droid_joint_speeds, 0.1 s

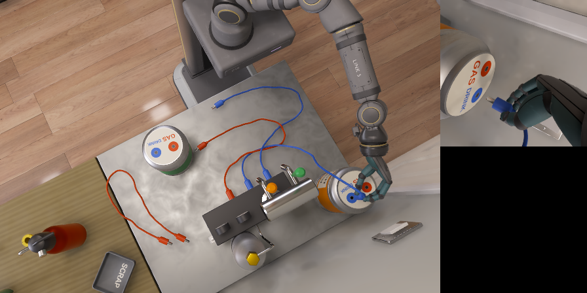R joints -49 51 -57 75 -11 13 -14, 702 44 265, 45 -76 -47, 86 51 1, 12, tips 13 25 104, 17 52 105, 3 47 105. Torso joints 548. Base. Camera 553 -296 1146, -15 8 -99, 46 89 0

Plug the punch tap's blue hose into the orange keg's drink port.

[0.00, 0.03, -0.01, 0.01, 0.00, -0.02, 0.03, 1.00, 0.000, 0.000, 0.000, 0.000, 0.000, 0.000, 0.000, 0.000, 0.000, 0.000, 0.000, 0.000, 0.00]
